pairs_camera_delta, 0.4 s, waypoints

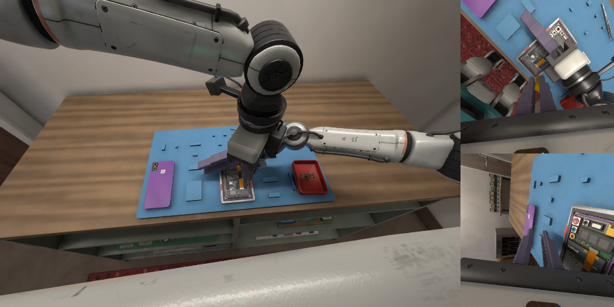R -73 40 511, -90 32 32, 44 49 75, 20. L 45 43 411, 0 58 81, 46 -72 51, 10. Base. Head -8 54. Camera 495, 0 -58 -81

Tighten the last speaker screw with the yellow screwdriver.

L: position x=+1 y=+3 z=+4 rotation rx=+0.0 ry=+0.0 rz=+0.0 grip=-10 | base forward=+0 left=+0 turn_left=+0.0 | head pan=-0.1 tilt=+0.0
